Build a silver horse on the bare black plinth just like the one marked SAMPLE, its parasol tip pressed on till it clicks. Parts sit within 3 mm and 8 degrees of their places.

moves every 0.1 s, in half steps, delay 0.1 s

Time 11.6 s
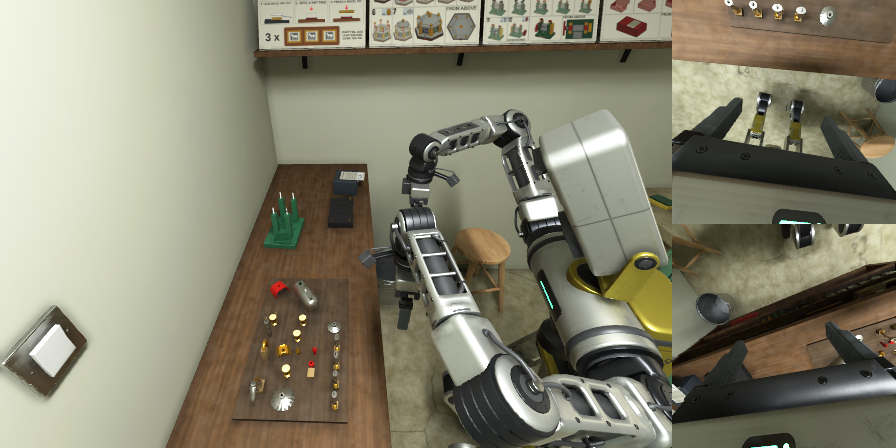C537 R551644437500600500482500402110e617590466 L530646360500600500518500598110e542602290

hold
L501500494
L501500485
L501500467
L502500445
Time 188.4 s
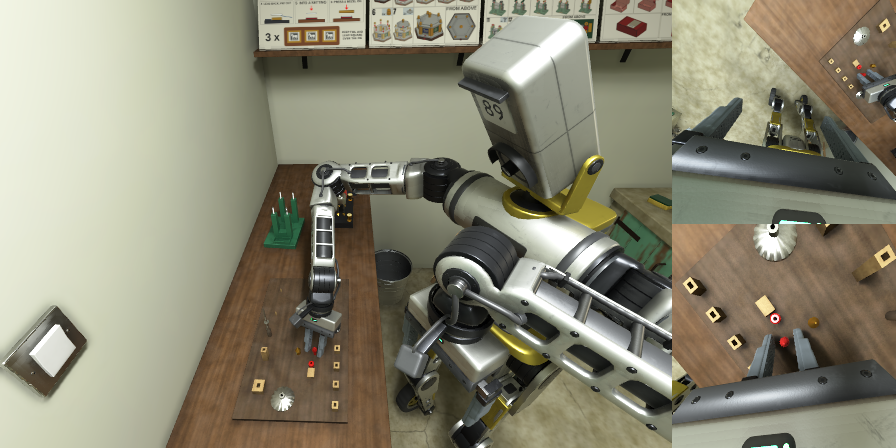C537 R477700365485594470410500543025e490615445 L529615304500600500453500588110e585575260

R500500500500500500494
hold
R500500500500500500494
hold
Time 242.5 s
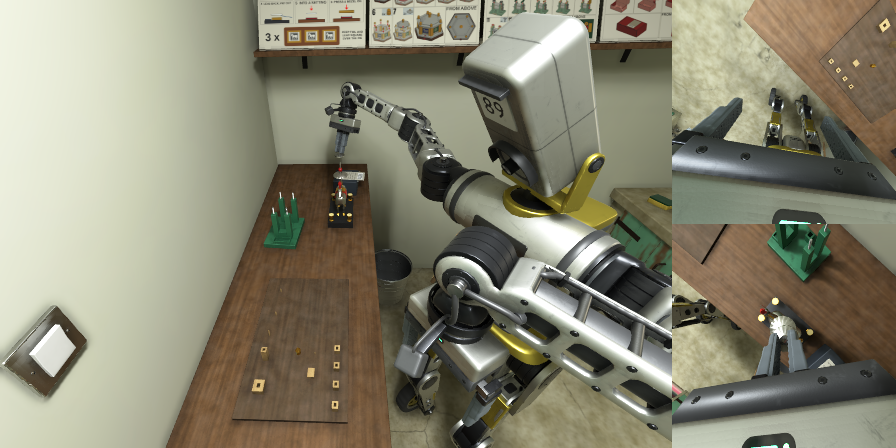C537 R499635534478594474423500564012e558599496 L529615304500600500453500588110e585574260

R509508500
hold
hold
R500500500498500499500
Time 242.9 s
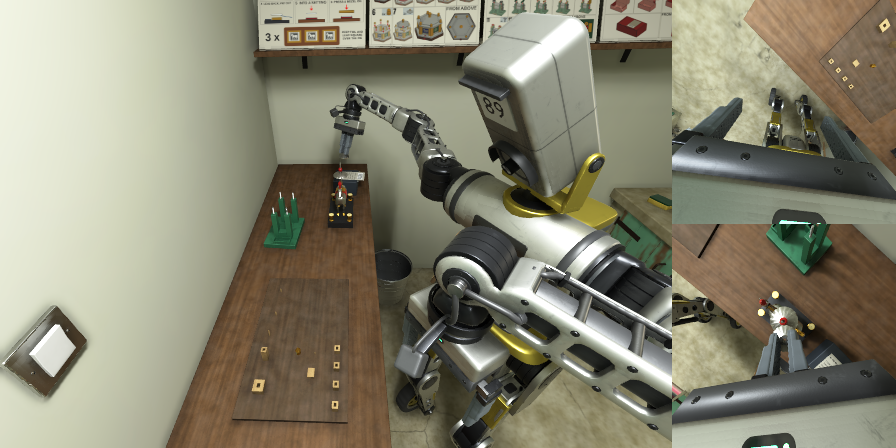C537 R502637535478594475424499565012e561600497 L529615304500600500453500588110e585574260

hold
hold
R492500489
R485502481502500501500
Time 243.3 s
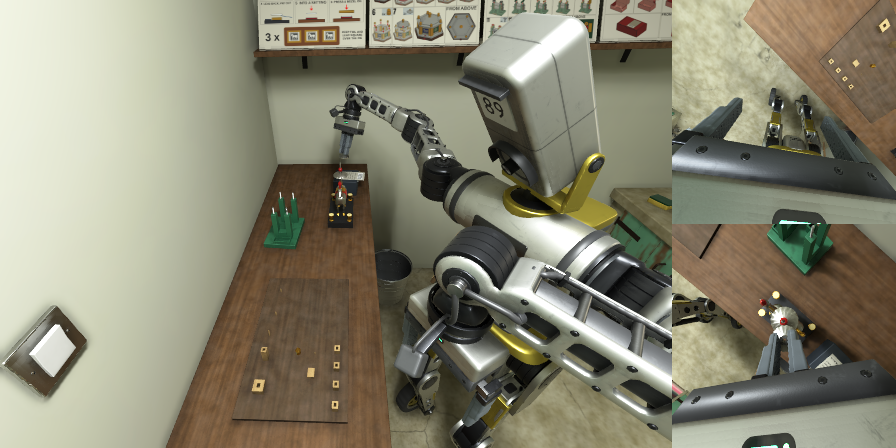C537 R502637535478594474424500565012e560600497 L529615304500600500453500588110e585574260

R482510478
R484516479
R490518488
R497520496
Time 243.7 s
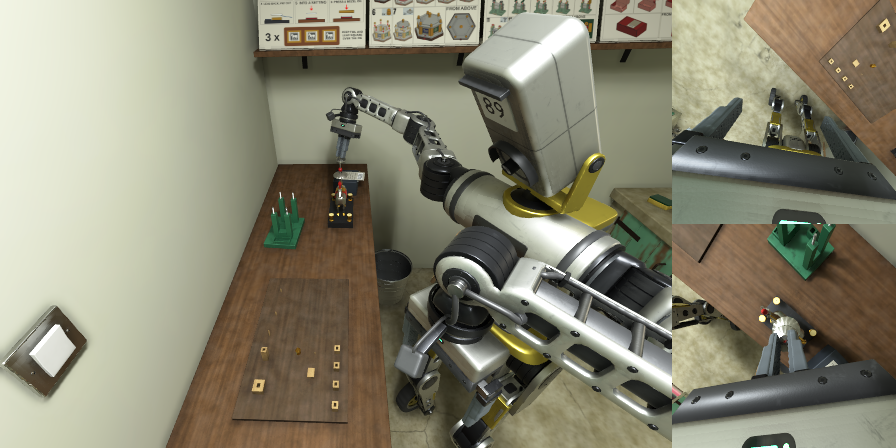C537 R498639531478594475424499565012e562601497 L529615304500600500453500588110e585574260

R500526500
R502528501501500498500e504514502
R500524500e501516498
R500518500
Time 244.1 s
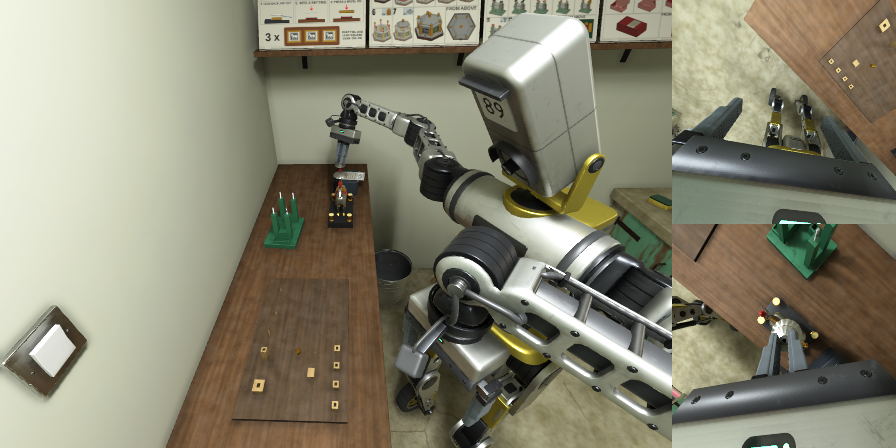C537 R498645531478594475424500565012e563604497 L529615304500600500453500588110e585575260

R500510500
hold
hold
R500500500500500500510
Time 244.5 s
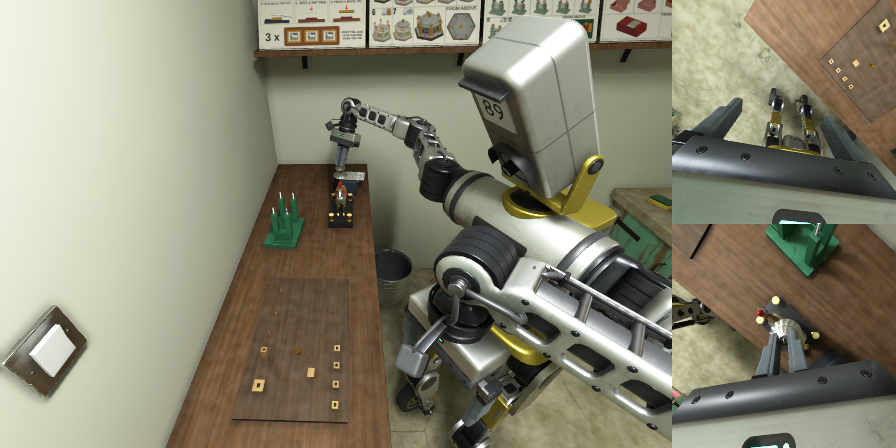C537 R498647531478594475424500565012e563605497 L529615304500600500453500588110e585575260

R500500500500500500509
hold
hold
R500498500
R500492500
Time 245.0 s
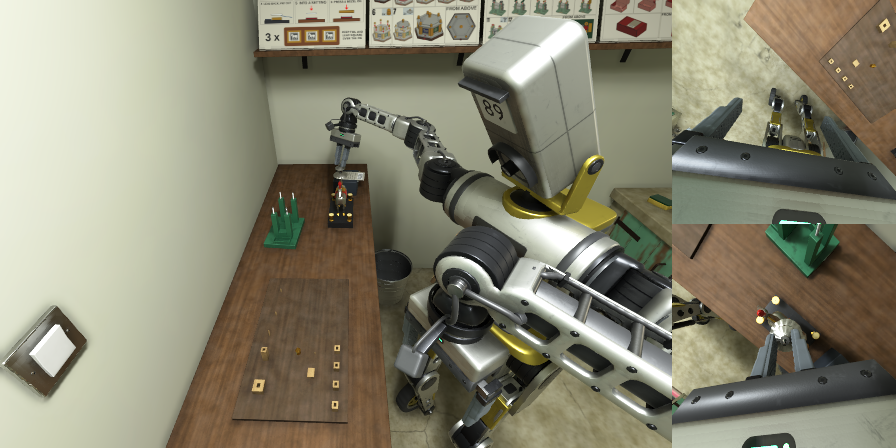C537 R498647531478594475424500565021e563605497 L529615304500600500453500588110e585575260

R500484500
R500472500
R499462497500500500513
R495470478
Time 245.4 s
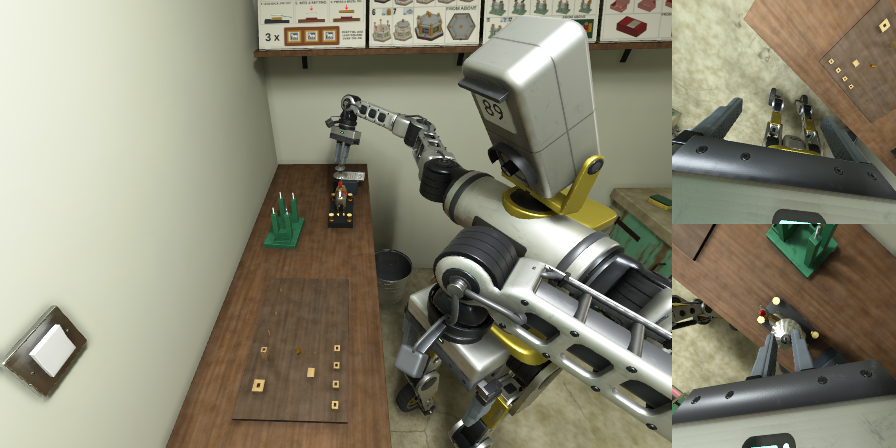C537 R498644531478594475424500565021e562604497 L529615304500600500453500588110e585575260

R492482452
R487498427
R482510409
R482518400e529520496 Le500500500
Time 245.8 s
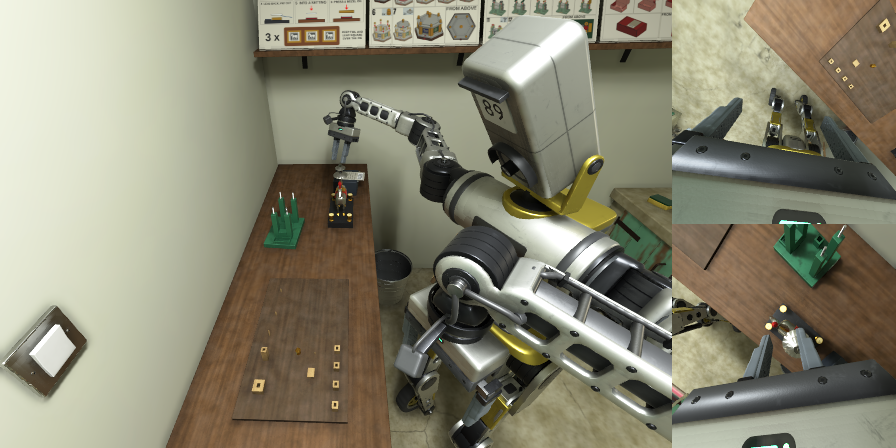C537 R496639521478595475424499565034e567603496 L529615304500600500453500588110e585575260

R482522400e521520497
R482526400e512516497
R482528400497500501500
R481528402
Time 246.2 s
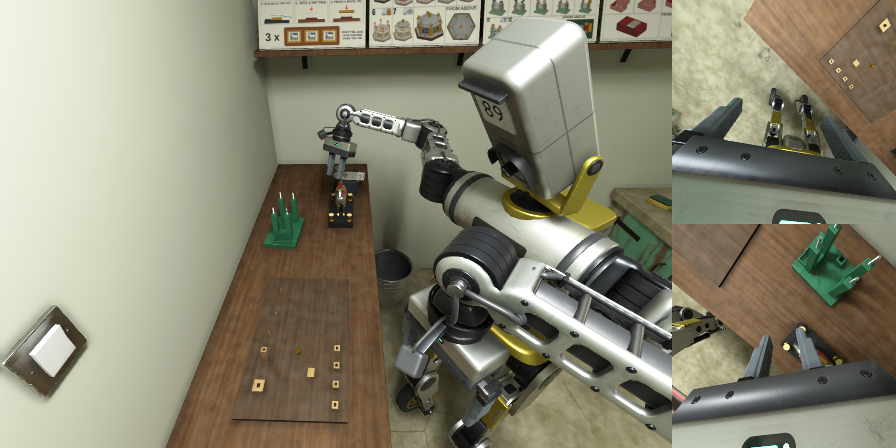C537 R492644499479595476424499565034e572607496 L529615304500600500453500588110e585575260

R481528402
R481528402
R481530402e474506503
R483530403
